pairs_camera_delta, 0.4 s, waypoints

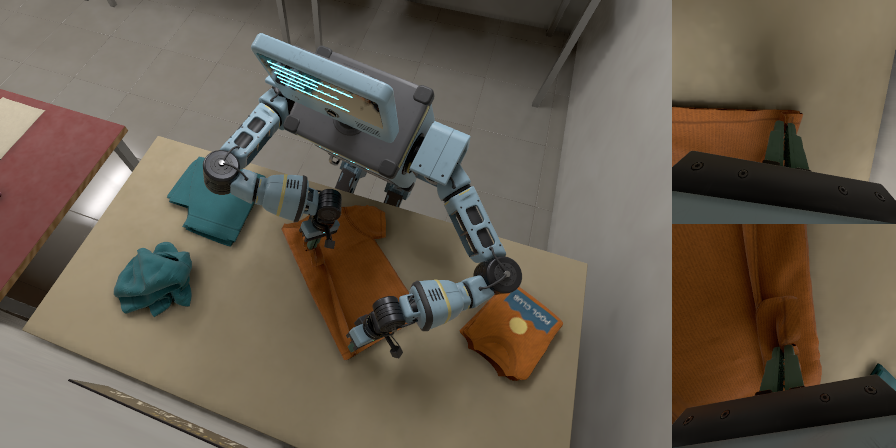R -77 67 1315, -28 58 77, -84 24 -49, 4. L 52 352 1172, -39 60 70, -78 18 -59, 4. Base. Camera 1239, -3 -45 -89

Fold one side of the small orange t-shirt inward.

R: position x=+1 y=+0 z=+1 rotation rx=+0.5 ry=+0.4 rz=-0.3 grip=-1 | L: position x=+0 y=+0 z=+0 rotation rx=+0.0 ry=-0.1 rz=+0.0 grip=-4 | base forward=+0 left=+0 turn_left=+0.0
